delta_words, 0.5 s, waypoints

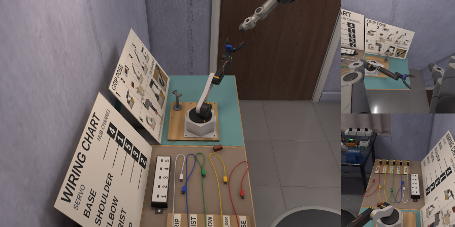R 217 442 999, -79 57 24, 10 -26 96, 152, tips 0 -90 176, 30 121 160, 0 87 179, -30 121 160. Camera 888, -3 66 75, 100 5 0

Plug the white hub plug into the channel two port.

R left 103 down 9 near 20 tipnear 27 cw 10 tipleft 8 close 37t500518500i500503497m500477500r500503497
